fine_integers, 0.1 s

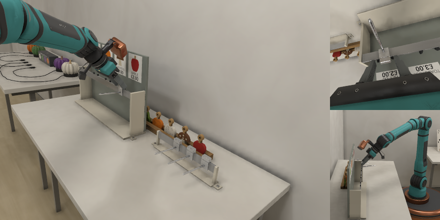R 715 186 978, 61 -22 -76, 33 94 -1, 52. Camera -36 -448 1271, 81 45 -38, 50 -86 7
71472,18632,97822,4031,24073,-1567,5193

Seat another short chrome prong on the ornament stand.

70826,18761,98524,4038,24075,-1559,5193
